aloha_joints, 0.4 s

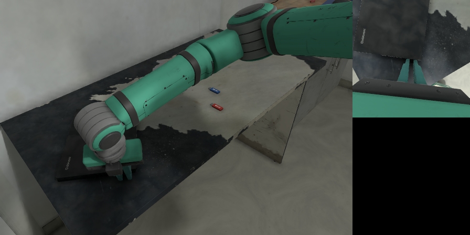R joints -25 74 -105 99 54 -89 -58, 309 543 759, 34 5 -94, 15 -99 0, 14. Camera -153 361 1329, 78 5 -62, 3 -100 -4
[-0.442, 1.288, -1.840, 1.726, 0.940, -1.546, -1.014, 0.11]

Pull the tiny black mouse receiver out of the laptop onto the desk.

[-0.442, 1.285, -1.837, 1.728, 0.940, -1.544, -1.009, 0.00]
